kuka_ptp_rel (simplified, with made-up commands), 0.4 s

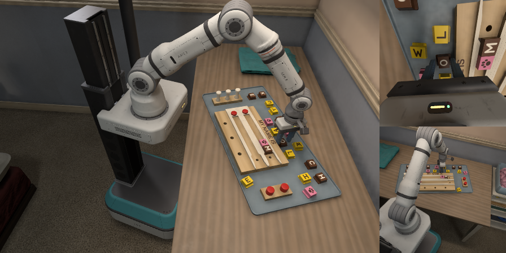R joints -9 47 93 0 40 64, 639 92 33, 0 0 -100, -82 -57 0, 39. Torso joints 479. Base. Camera 512 -708 826, -25 66 -71, 93 36 1

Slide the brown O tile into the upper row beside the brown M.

PTP_REL {A1 0.02, A2 0.60, A3 -0.23, A4 0.01, A5 -0.32, A6 -0.53}
GRIP(18.9)
